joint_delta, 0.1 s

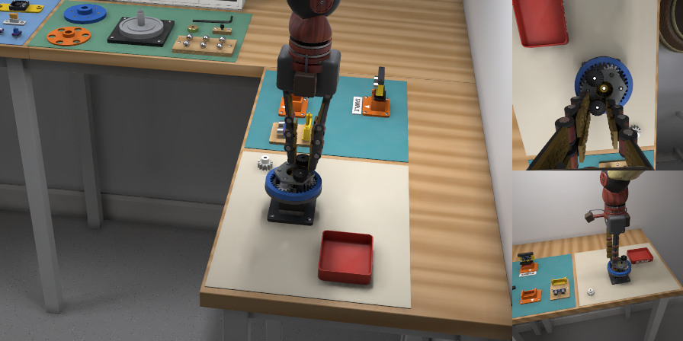R joints -20 43 29 54 1 53 114, 728 251 105, -1 1 -100, -100 9 1, 22. Torso joints 325. Camera 754 -922 849, -7 83 -56, 99 10 2

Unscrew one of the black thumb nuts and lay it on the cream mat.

R499500499501499498196494
